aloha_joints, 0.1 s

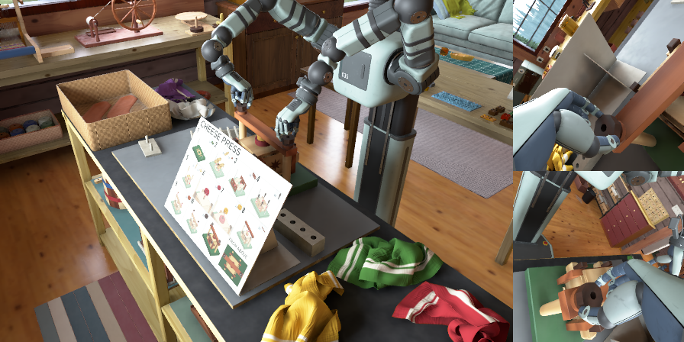R joints 130 18 21 79 -17 -73 -103, 497 -133 1035, 0 0 -100, -55 83 0, 19, tips 12 18 104, 14 61 106, 6 36 55, -8 34 50. L joints 149 18 34 120 37 2 1, 498 133 1038, -1 -1 -100, -100 1 1, 19, tips 13 -16 104, 13 -60 105, 6 -37 56, -9 -35 49. Torso joints 737. Base. Camera 1144 1017 1633, -44 -71 -55, -85 52 0
[2.606, 0.307, 0.600, 2.099, 0.651, 0.032, 0.011, 0.24, 0.013, -0.016, 0.104, 0.013, -0.060, 0.105, 0.006, -0.037, 0.056, -0.009, -0.035, 0.049, 2.273, 0.312, 0.362, 1.378, -0.290, -1.273, -1.799, 0.23, 0.012, 0.018, 0.104, 0.014, 0.061, 0.106, 0.006, 0.036, 0.055, -0.008, 0.034, 0.050, 0.737, 0.000, 0.000, 0.000]

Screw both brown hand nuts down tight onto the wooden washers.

[2.575, 0.508, 0.544, 2.056, 0.407, -0.062, -0.617, 0.06, 0.015, -0.040, 0.098, 0.016, -0.037, 0.098, 0.006, -0.037, 0.054, -0.009, -0.035, 0.048, 2.401, 0.430, 0.357, 1.620, -0.152, -0.906, -1.542, 0.04, 0.015, 0.040, 0.098, 0.016, 0.037, 0.098, 0.005, 0.036, 0.054, -0.008, 0.034, 0.049, 0.736, 0.000, 0.000, 0.000]
